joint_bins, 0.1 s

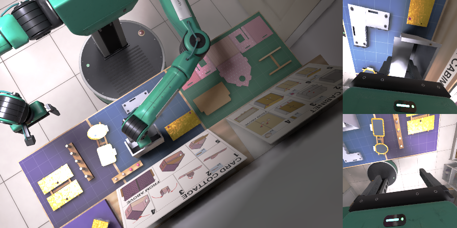R joints 149 81 -126 124 -70 104 -137, 401 -416 275, 0 0 -100, 0 -100 0, 110. L joints 85 -6 -84 65 -97 94 -21, 611 -152 109, 0 0 -100, 100 -3 0, 47. Torso joints 565. Base. Camera 804 -130 1288, -17 11 -98, 55 83 0

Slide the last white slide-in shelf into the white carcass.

128 128 128 128 128 128 128 255 128 128 128 127 128 128 127 85 128 128 128 128
